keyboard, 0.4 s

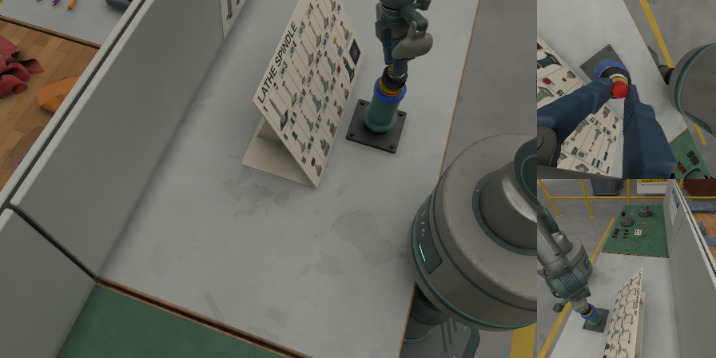R 304 855 731, 23 96 -17, 29 -24 -93, 23. Base. Camera 1116, 0 89 46, 100 -1 0

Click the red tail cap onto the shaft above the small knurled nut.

> d1 r1 s1 z21
